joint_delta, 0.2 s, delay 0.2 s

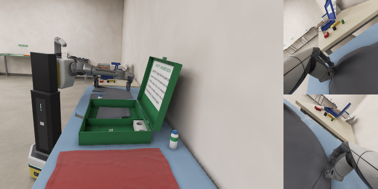R joints 54 71 -58 80 96 -46 -16, 724 -476 18, 0 0 -100, 86 50 0, 29, tips 15 26 134, 24 70 135, 6 72 135, -11 70 131. L joints 93 16 -90 78 -122 90 -64, 631 -67 16, 6 3 -100, -85 -53 -6, 0, tips 18 -46 132, 27 -59 137, 2 -53 134, -11 -50 131. Torso joints 625. Base. Camera -1268 -1308 557, 92 29 -26, 32 -94 8

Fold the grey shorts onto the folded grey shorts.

R504491500489499497497518t499490499i501507500m500512500r500508500 L499499499499500499500500t505463479i492529485m503511494r500498501 B500500500
